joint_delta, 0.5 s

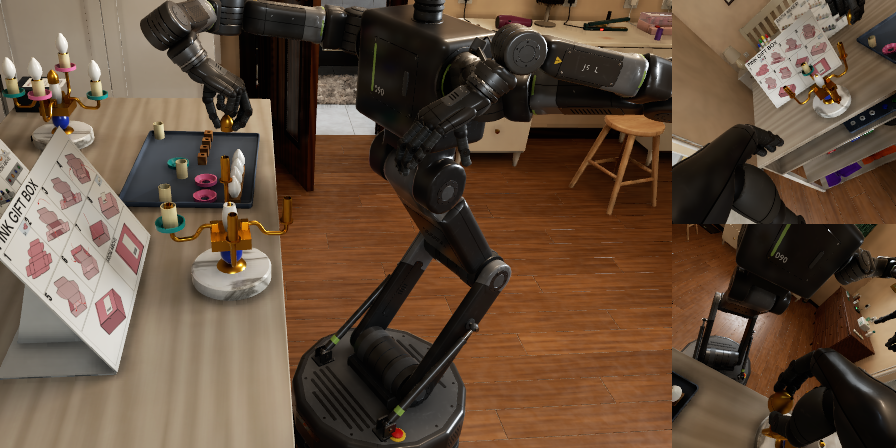R joints 99 24 -87 73 133 -101 -93, 427 -78 1128, 0 0 -100, -86 52 0, 21, tips 15 29 124, 24 64 125, 6 65 125, -10 42 56, -22 42 51. L joints 68 121 -38 140 117 -64 9, 237 343 1183, 0 0 -100, -94 33 -1, 96, tips 15 12 123, 21 -106 124, 4 -106 125, -13 -107 122, -28 -104 102. Torso joints 355. Base. Camera 923 1064 1652, -48 -70 -52, -84 54 5

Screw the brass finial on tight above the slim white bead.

R497490503497499495491485t501511498i499494498m500495498r500500500l500500500
